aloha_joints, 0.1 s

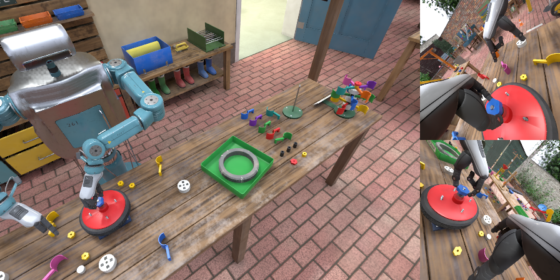R joints 81 69 -77 114 72 -53 17, 512 -271 152, -1 0 -100, 86 52 -1, 71, tips 15 -12 123, 16 104 124, 6 44 75. L joints 92 11 -90 92 57 -60 43, 520 -83 149, 0 1 -100, -71 70 0, 23, tips 16 -21 124, 16 -72 125, 6 -45 64. Torso joints 242. Base. Camera 1161 55 946, -59 37 -72, 57 82 -4
[1.607, 0.194, -1.570, 1.606, 0.997, -1.050, 0.755, 0.24, 0.016, -0.021, 0.124, 0.016, -0.072, 0.125, 0.006, -0.045, 0.064, 1.410, 1.206, -1.336, 1.998, 1.248, -0.922, 0.297, 0.74, 0.015, -0.012, 0.123, 0.016, 0.104, 0.124, 0.006, 0.044, 0.075, 0.242, 0.000, 0.000, 0.000]

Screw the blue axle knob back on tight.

[1.596, 0.193, -1.575, 1.602, 0.986, -1.043, 0.756, 0.08, 0.016, -0.028, 0.123, 0.016, -0.065, 0.124, 0.006, -0.045, 0.064, 1.410, 1.206, -1.336, 1.998, 1.248, -0.922, 0.297, 0.74, 0.016, -0.012, 0.123, 0.015, 0.105, 0.124, 0.007, 0.044, 0.074, 0.242, 0.000, 0.000, 0.000]
